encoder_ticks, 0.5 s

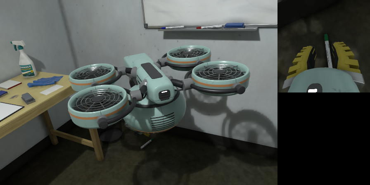R joints 18 0 -16 14 -85 -16 92, 529 -38 110, 32 -53 -78, -86 -51 0, 39. Torso joints 83. Camera -1059 260 1273, 88 -16 -44, -24 -96 -13
2251,2042,1866,2202,1082,1861,3090,39,83

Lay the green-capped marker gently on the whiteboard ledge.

2254,2039,1862,2208,1084,1861,3069,37,30
